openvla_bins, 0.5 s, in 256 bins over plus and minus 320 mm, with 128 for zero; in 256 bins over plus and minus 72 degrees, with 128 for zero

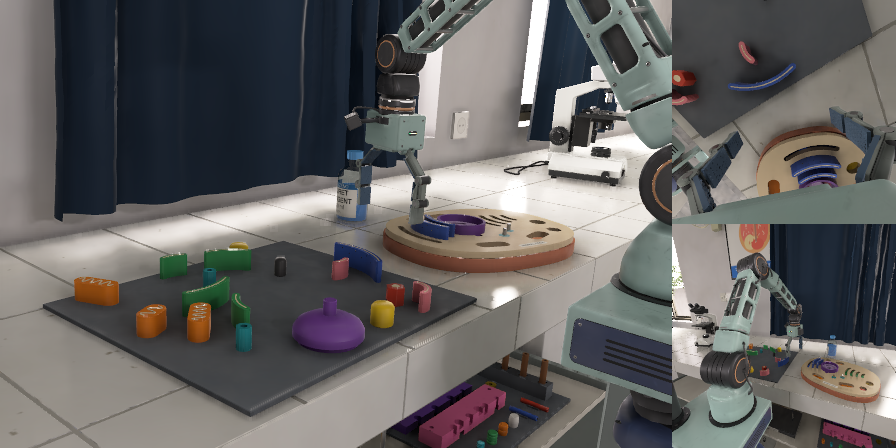R 95 -19 1272, -6 96 26, -57 -25 79, 138. Base. Camera 400, 5 -97 -25

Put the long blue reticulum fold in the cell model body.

108 146 110 128 127 127 255 128 128 128
